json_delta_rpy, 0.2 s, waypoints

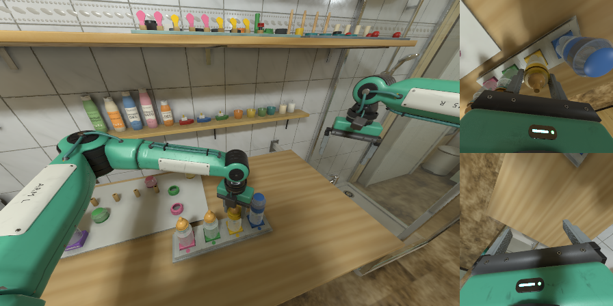R 581 -364 1168, 0 0 -100, 47 88 0, 110. L 484 -7 985, 0 0 -100, -37 -93 0, 52. Base. Camera 145 0 1459, 83 2 -55, 3 -100 0

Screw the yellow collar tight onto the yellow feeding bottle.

{"right": {"position": {"x": -0.1, "y": 0.2, "z": 0.0}, "rotation": {"roll": -0.1, "pitch": 0.0, "yaw": 0.0}}, "left": {"position": {"x": 0.1, "y": 0.8, "z": -0.7}, "rotation": {"roll": 0.3, "pitch": 0.1, "yaw": -25.0}, "grip": 0.38}, "base": {"forward": 0.3, "left": 0.0, "turn_left": 0.0}}
